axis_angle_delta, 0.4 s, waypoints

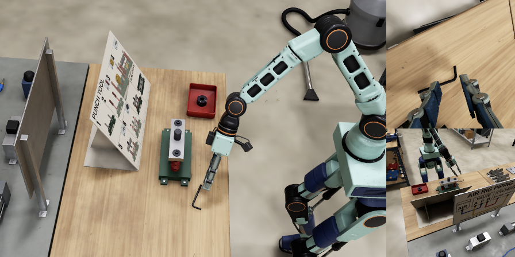R 571 148 985, 23 46 -85, 15 85 50, 34. Base. Camera 739 1086 2410, -6 -63 -77, -100 0 8

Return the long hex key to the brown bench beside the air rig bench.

position: -0.1 1.3 0.3; rotation: -0.42 -0.40 0.81 33.0
